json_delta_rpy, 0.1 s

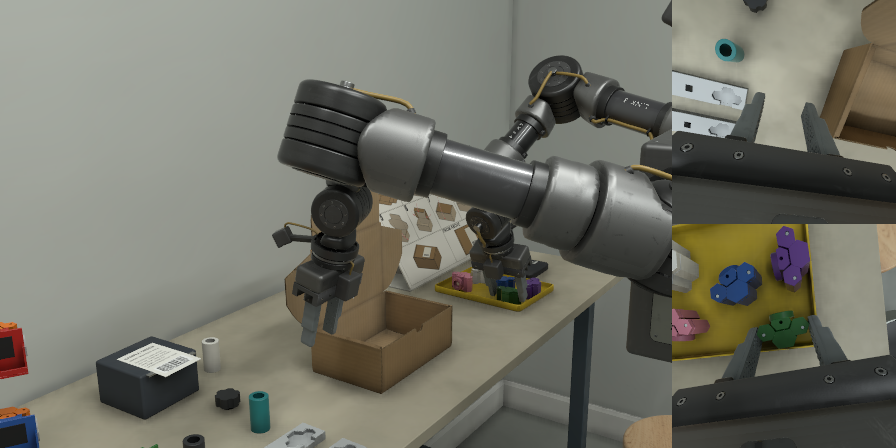R 510 -313 32, 0 -44 -90, -100 -1 0, 54. L 563 251 137, 24 0 -97, 0 -100 0, 44. Base. Camera -123 1111 607, 58 -77 -27, -80 -60 -3

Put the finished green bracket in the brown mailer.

{"right": {"position": {"x": 0.0, "y": 0.0, "z": 5.5}, "grip": 0.40}}
